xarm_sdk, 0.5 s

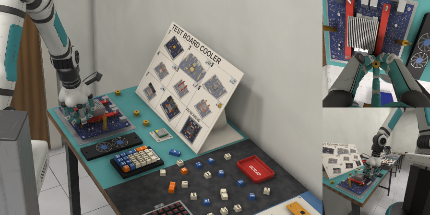R 507 -135 51, 15 -13 -98, -97 19 -18, 15, tips 0 -16 147, 15 -6 147, 10 11 146, -9 12 145, -15 -5 146. Base. Camera -953 -409 1085, 83 1 -56, 3 -100 4
arm.set_servo_cartesian([507.1, -135.1, 51.1, -169.8, -5.5, -102.2])
arm.set_gripper_position(79)
arm.move_thumb(0.0, -16.3, 147.5)
arm.move_index(14.7, -6.0, 147.4)
arm.move_middle(10.1, 11.3, 145.7)
arm.move_ring(-8.9, 11.6, 145.3)
arm.move_little(-14.5, -4.7, 146.3)
base.move(0.0, 0.0, 0.0)

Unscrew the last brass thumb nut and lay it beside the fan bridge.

arm.set_servo_cartesian([506.8, -135.0, 54.9, -169.5, -5.6, -103.2])
arm.set_gripper_position(90)
arm.move_thumb(0.0, -17.3, 147.5)
arm.move_index(15.7, -6.0, 147.4)
arm.move_middle(10.1, 12.4, 145.8)
arm.move_ring(-9.3, 12.7, 145.5)
arm.move_little(-15.9, -4.9, 146.3)
base.move(0.1, 0.0, 0.0)
